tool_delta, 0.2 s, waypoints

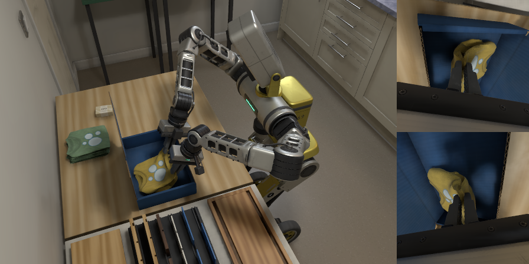R -140 964 849, -32 90 -30, 84 42 34, 7. L -105 964 750, -44 90 3, -88 -42 -23, 7. Base. Camera 1052, -2 71 70, 100 2 0

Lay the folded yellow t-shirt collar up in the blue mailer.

R500513506494500501501 L500487507507500499501 B500500500
